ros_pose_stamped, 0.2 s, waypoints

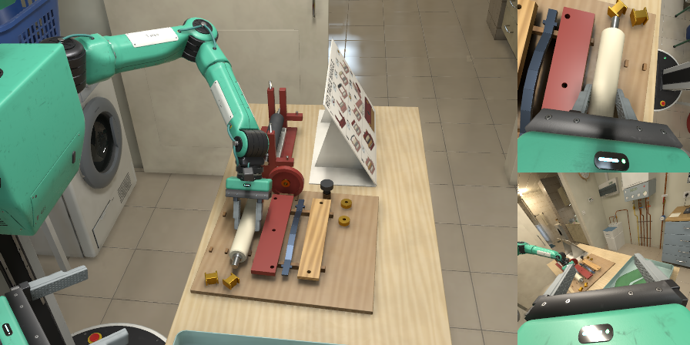R 431 -427 445, 69 71 -16, 70 -70 -11, 110. L 496 173 42, -3 -51 -86, -100 5 0, 44. Base. Camera 737 -846 984, -15 79 -60, 99 14 -7
right_pose: {position: {x: 0.4306, y: -0.4268, z: 0.4450}, orientation: {x: -0.718, y: -0.256, z: -0.580, w: 0.286}}
right_gripper: {position: 0.1100}
left_pose: {position: {x: 0.4963, y: 0.1733, z: 0.0423}, orientation: {x: 0.663, y: -0.700, z: 0.183, w: 0.191}}
left_gripper: {position: 0.0435}
base: {forward: 0.0000, left: 0.0000, turn_left: 0.000}

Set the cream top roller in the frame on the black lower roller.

right_pose: {position: {x: 0.4296, y: -0.4273, z: 0.4453}, orientation: {x: -0.718, y: -0.257, z: -0.581, w: 0.286}}
left_pose: {position: {x: 0.4931, y: 0.1893, z: 0.1336}, orientation: {x: 0.660, y: -0.703, z: 0.181, w: 0.193}}
left_gripper: {position: 0.0315}
base: {forward: 0.0001, left: -0.0007, turn_left: -0.001}
